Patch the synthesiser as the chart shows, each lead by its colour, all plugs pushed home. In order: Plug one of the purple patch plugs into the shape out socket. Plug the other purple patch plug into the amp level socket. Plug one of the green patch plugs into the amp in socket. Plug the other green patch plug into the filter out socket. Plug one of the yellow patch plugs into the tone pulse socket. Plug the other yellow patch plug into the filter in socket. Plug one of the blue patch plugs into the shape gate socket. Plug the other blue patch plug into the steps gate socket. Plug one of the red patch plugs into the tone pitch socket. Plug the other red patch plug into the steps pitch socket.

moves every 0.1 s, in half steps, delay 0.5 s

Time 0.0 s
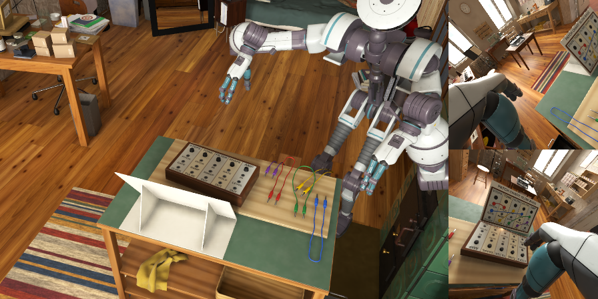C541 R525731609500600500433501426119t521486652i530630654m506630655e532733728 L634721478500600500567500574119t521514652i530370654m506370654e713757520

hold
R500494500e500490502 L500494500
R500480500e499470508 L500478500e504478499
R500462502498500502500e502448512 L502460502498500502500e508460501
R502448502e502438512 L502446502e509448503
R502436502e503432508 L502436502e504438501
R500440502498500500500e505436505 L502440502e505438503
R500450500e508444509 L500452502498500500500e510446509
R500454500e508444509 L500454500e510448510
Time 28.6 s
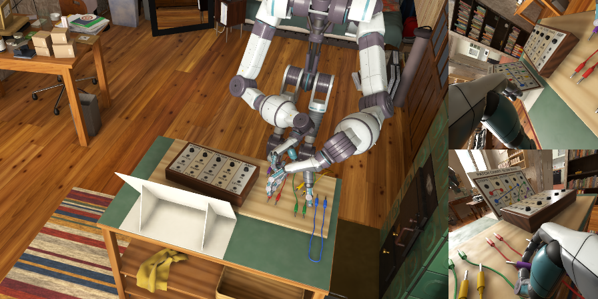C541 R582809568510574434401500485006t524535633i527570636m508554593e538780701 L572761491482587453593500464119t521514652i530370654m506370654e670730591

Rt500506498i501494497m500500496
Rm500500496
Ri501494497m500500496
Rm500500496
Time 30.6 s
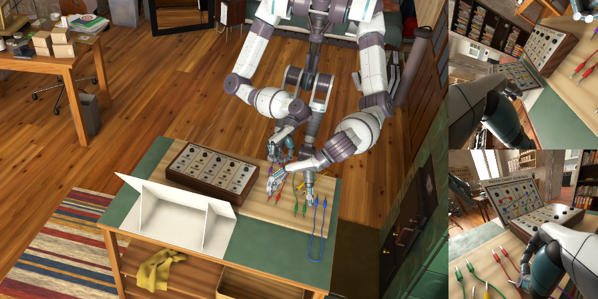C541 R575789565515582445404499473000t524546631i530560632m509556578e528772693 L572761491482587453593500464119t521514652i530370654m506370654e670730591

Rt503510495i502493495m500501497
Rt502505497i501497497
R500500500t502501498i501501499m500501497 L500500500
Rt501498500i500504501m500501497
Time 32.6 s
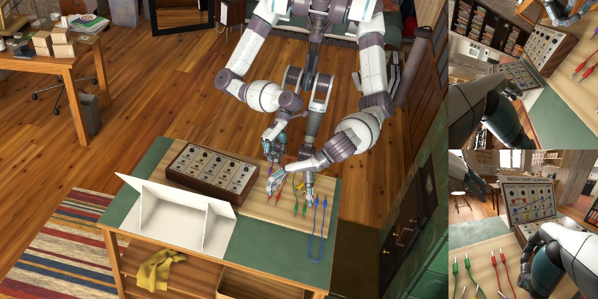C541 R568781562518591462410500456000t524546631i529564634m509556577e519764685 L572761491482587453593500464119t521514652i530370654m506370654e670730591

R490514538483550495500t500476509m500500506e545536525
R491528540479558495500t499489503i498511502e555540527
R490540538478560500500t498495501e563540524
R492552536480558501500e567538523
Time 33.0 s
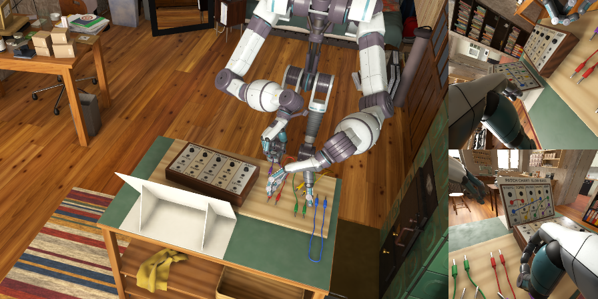C541 R568780563517590460409500459000t524544635i528568638m509555583e519765686 L572761491482587453593500464119t521514652i530370654m506370654e670730591

R491558530482552503500t498500500i499499499e562532520
R491562522485542505500t499500500e555524515
R494562513490530504500e543518513
R495550507496516503500e526510508
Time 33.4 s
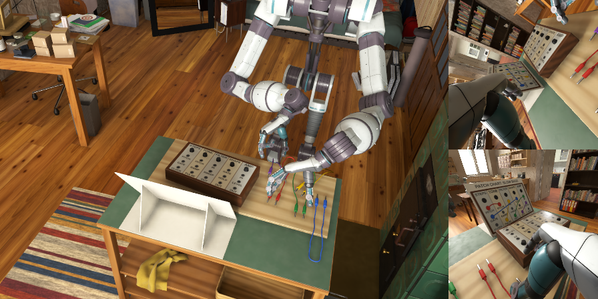C541 R565781570505584446400500491047t524512653i522606655m509554592e528771691 L572761491482587453593500464119t521514652i530370654m506370654e670730591

R496530501498508502500e511504504
R498516500
R500506502500500500500
hold
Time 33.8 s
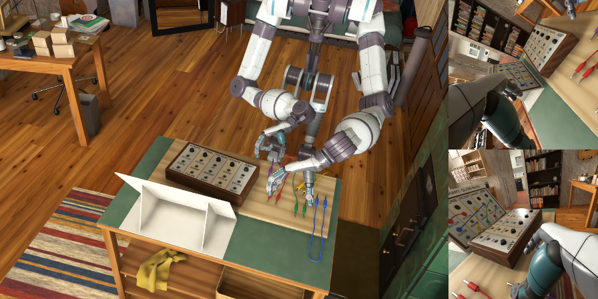C541 R563792576483576437404500527049t521511653i521605654m509554592e540778695 L572761491482587453593500464119t521514652i530370654m506370654e670730591

R500500500
R500502498
R499506496500498500500
R497510496
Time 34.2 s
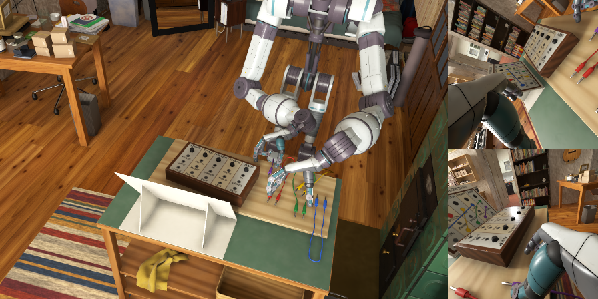C541 R562799577476574437406500535049t521510653i521605654m509554592e544780696 L572761491482587453593500464119t521514652i530370654m506370654e670730591

R497510496500498500500
R497510496500498500500
R497510496500498500500
R497510496500498498500
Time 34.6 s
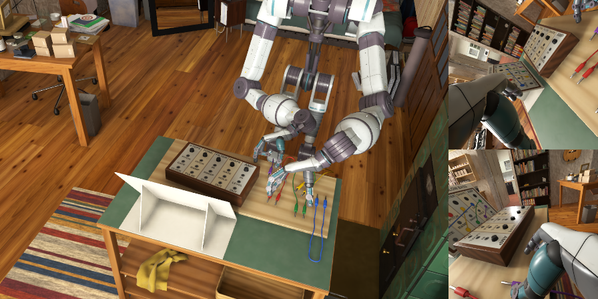C541 R562799577477574437406500535049t521510653i521605654m509554592e544780697 L572761491482587453593500464119t521514652i530370654m506370654e670730591

R499510496500498498500
R500510498
R500512500
R500512500
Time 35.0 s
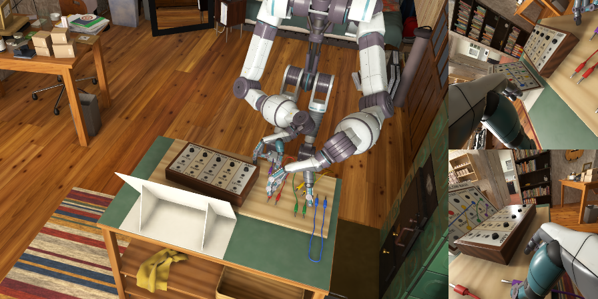C541 R561802576478574437406500533049t521510653i521605654m509554592e543780697 L572761491482587453593500464119t521514652i530370654m506370654e670730591

R500512498
R500510498
R500500500
Ri501500501
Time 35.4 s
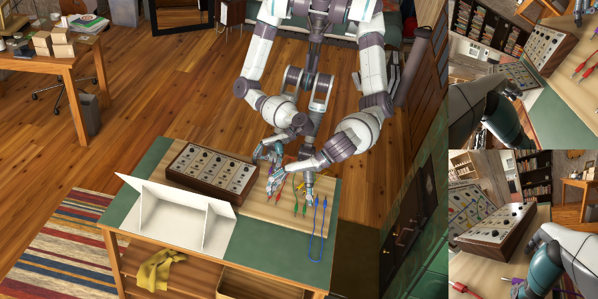C541 R561804575479574437405500532049t521510653i521605654m509554592e543780698 L572761491482587453593500464119t521514652i530370654m506370654e670730591

hold
hold
hold
Ri499500500
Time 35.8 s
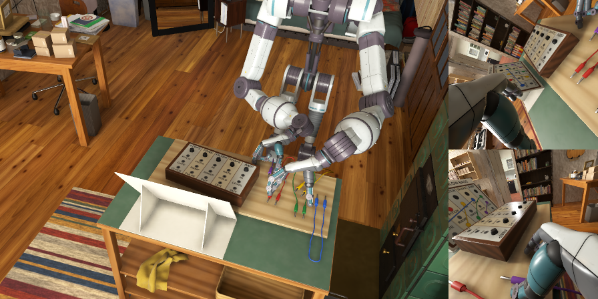C541 R561805575478574437405500532049t522510653i521605654m509554592e544780698 L572761491482587453593500464119t521514652i530370654m506370654e670730591

hold
R496498501
R492496501
R487498504
R483500505
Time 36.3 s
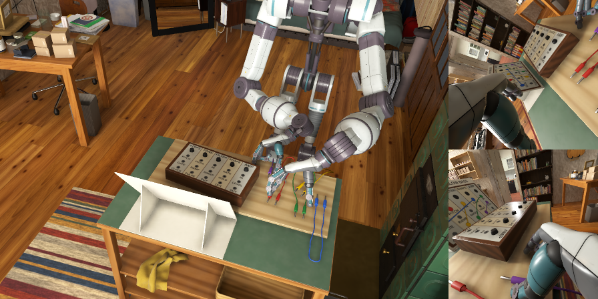C541 R561805575479574437405500532049t521510653i522605655m509554592e544780698 L572761491482587453593500464119t521514652i530370654m506370654e670730591

R481500507
R479500508
R479502508
R483502505t498502501
R488504502
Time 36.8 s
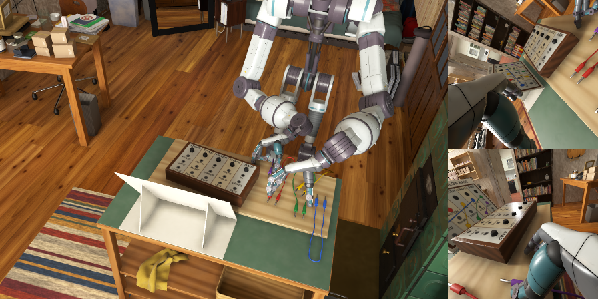C541 R559805576479574437405500532049t521510653i521605655m509554592e543780699 L572761491482587453593500464119t521514652i530370654m506370654e670730591

Rt497504501
Rt497505500
Rt496506500
hold
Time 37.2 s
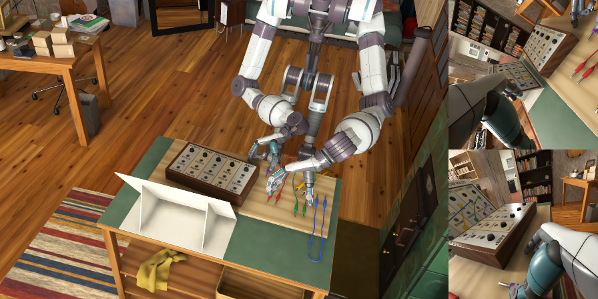C541 R555804577479574436405501532051t523508653i521605655m509554592e540780701 L572761491482587453593500464119t521514652i530370654m506370654e670730591

Rt495505499
Rt495505499
R498506498503500504500t496502500
R500502500t498502499i501496496
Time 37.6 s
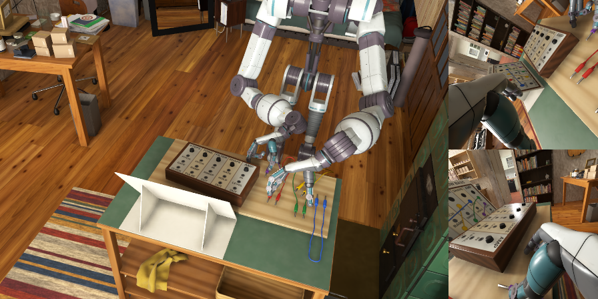C541 R554804578480574436405502532051t523508654i521605655m509554592e539780702 L572761491482587453593500464119t521514652i530370654m506370654e670730591

R502498502t498505494i501493490e495496493
R506496501t499510486i502491485
R508494501t501511482i503492485
R513494504t501506491i502492491
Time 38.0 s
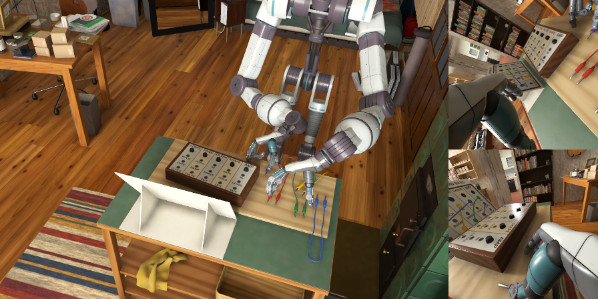C541 R554804578480574436405502532049t523511653i521605655m509554592e539780702 L572761491482587453593500464119t521514652i530370654m506370654e670730591

R513496506t499495506i502491496
R515500504i501490499
R513502504500500502500i501494499
R513502504t500501499i500500499
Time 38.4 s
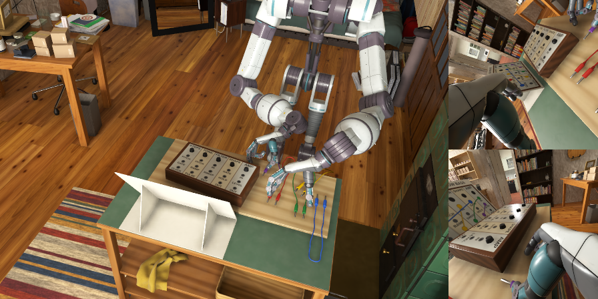C541 R555803578479574437405500532038t522517647i523597645m509554592e539780701 L572761491482587453593500464119t521514652i530370654m506370654e670730591

R513502504t502511492i501497498m500500499
R513502504t501503495i500499501m500500501
R511504504t501503491i500498501
R511506504t501503493m500500501
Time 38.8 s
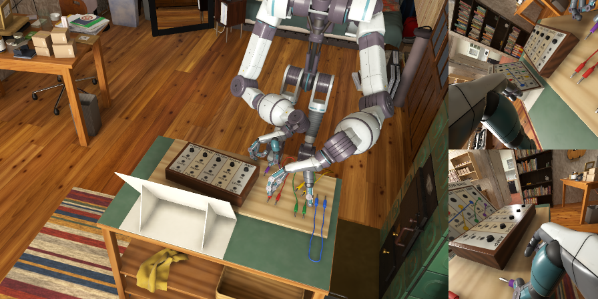C541 R557803578479574437405500532031t522517644i525585635m509554592e540780701 L572761491482587453593500464119t521514652i530370654m506370654e670730591

R511504502t501508495
R508502501t500509498
Rt500505499
Rt500504500
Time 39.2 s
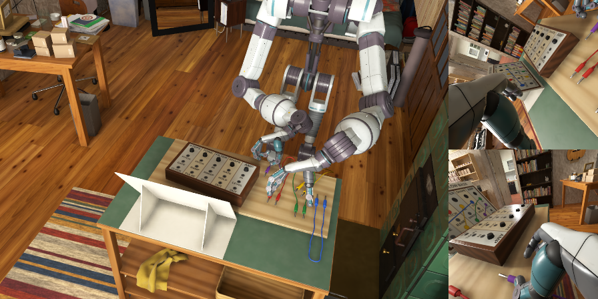C541 R560803579478574437405499532023t524524640i526582634m509554592e542781701 L572761491482587453593500464119t521514652i530370654m506370654e670730591

Rt500503500
Rt500502499i500496499m500500499
Rt501508496i502490496m500500497
R498498500500502502500t500498500i500504500m500501500
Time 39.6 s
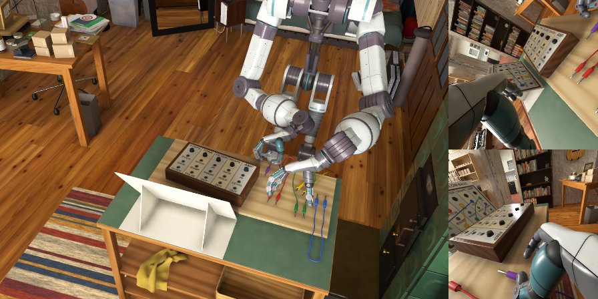C541 R562804580478574437405499532017t524530634i526581635m509554593e543781701 L572761491482587453593500464119t521514652i530370654m506370654e670730591

R493488497500508500500t500493501i499511501m500500501
R488476492500514498500t499487503i497515502
R486478490500516498500t499488504i498512504e511494472
R488488492500514500500t496489509i498508507
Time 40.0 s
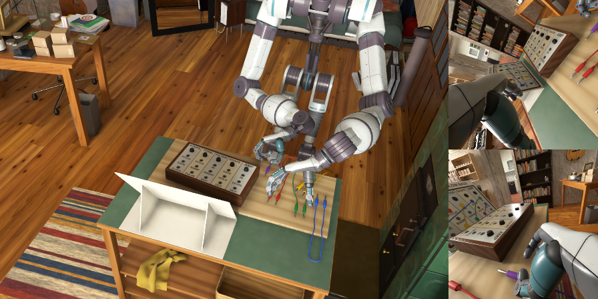C541 R562804580478574437405499532012t524534633i526580635m509554593e544781701 L572761491482587453593500464119t521514652i530370654m506370654e670730591

R493496497t496490514i497510514
Rt498491514i497509515
Rt501492510i499505510
Rt502496505i500504504
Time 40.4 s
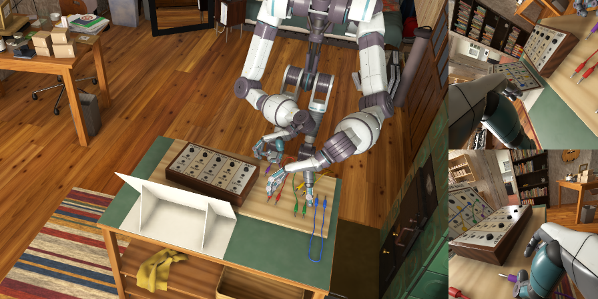C541 R561801579475574438407499537021t525529633i525587635m509554593e545781699 L572761491482587453593500464119t521514652i530370654m506370654e670730591

Rt502498502
Rt502499501i500502501
hold
Rt498499500
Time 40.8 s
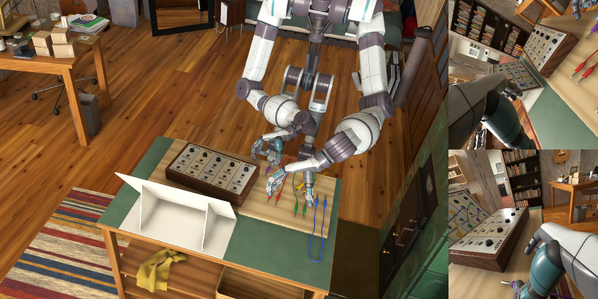C541 R559799578471574440409499542042t521515648i521602650m509554593e546780696 L572761491482587453593500464119t521514652i530370654m506370654e670730591

hold
Rt498500500
hold
hold
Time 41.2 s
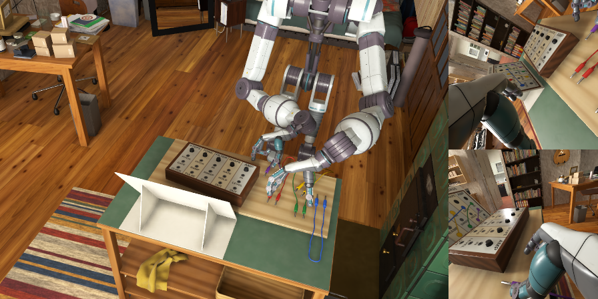C541 R559799578471574440409499542048t523511653i521606654m509554593e546780696 L572761491482587453593500464119t521514652i530370654m506370654e670730591

hold
R500504498
R499508496
R497510494
R497512496
R497512496
R499510496500500498500
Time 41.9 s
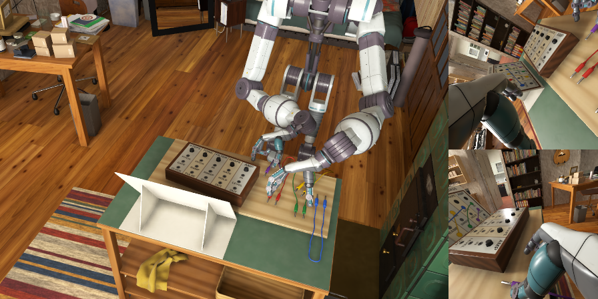C541 R559799578471574439409499542049t521510653i521606655m509554593e546780696 L572761491482587453593500464119t521514652i530370654m506370654e670730591

R499508496
R500510498
R498512500
R498512500
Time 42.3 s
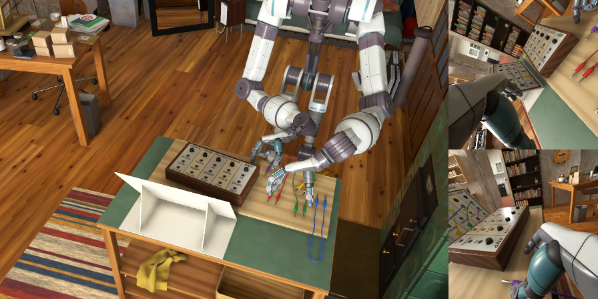C541 R559802577471574440409499542049t521510653i521606655m509554593e547780696 L572761491482587453593500464119t521514652i530370654m506370654e670730591

R498512500
R500510500
R500500500
hold
